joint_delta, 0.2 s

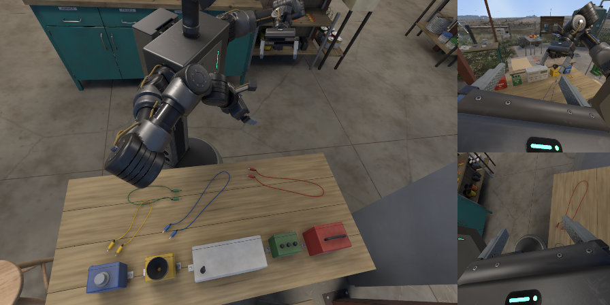R joints 123 56 -71 143 -61 21 -32, 377 -156 431, 32 62 -72, 81 -57 -13, 110. L joints 99 54 -57 144 -35 -7 -66, 387 66 526, 32 -94 -11, -93 -29 -23, 110. Torso joints 734. Camera 516 -709 1020, -15 51 -85, 88 46 12

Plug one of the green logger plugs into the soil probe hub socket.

R435561452491564485404500 L500500500500500499500500
